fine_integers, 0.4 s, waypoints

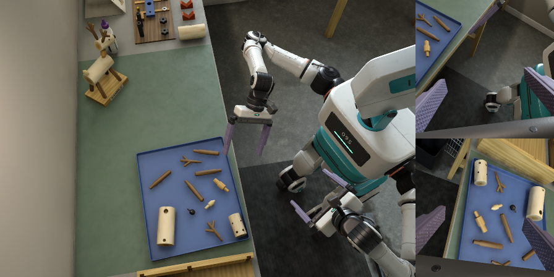R 477 -150 210, 49 45 -74, 87 -30 40, 128. L 389 97 306, -14 -72 -68, -91 -18 38, 128. Base. Camera 821 243 1324, -21 -40 -89, -87 49 -1
47686,-14968,21044,-22426,-18421,-11097,12800,38916,9665,30573,19327,-13427,4160,12800,0,0,0

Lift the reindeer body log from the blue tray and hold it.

48476,-10951,19367,-21859,-19554,-11193,12800,38898,9647,30580,19322,-13427,4164,12800,1,-1,0
